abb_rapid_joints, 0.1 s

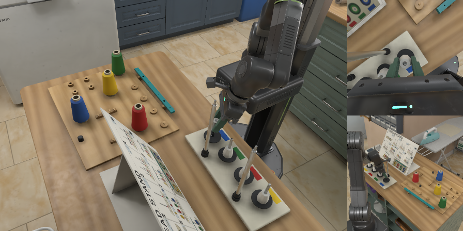R joints -46 30 106 -26 44 98, 444 213 95, 25 -17 -95, -56 -83 0, 30. Torso joints 464. Base. Camera 902 659 764, -38 -58 -72, -86 52 4
MoveAbsJ [-45.7,30.1,105.7,-25.6,44.1,98.1], vmax, fine, tool0;
g_MoveTo 29.7;
Set_torso [463.5];
Set_base [0.0,0.0,0.0];

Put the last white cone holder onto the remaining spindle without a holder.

MoveAbsJ [-45.5,32.9,107.2,-27.7,40.0,100.8], vmax, fine, tool0;
g_MoveTo 24.4;
Set_base [-0.1,0.2,0.0];
